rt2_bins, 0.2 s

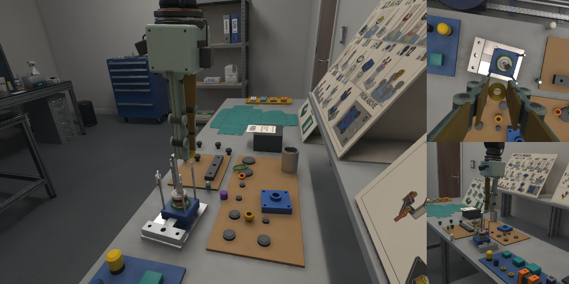R 676 123 1022, -6 1 -100, 33 94 -1, 31. Camera 707 -368 1248, 6 91 -42, 99 -9 -5

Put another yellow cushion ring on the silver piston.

0 112 140 138 133 139 117 224
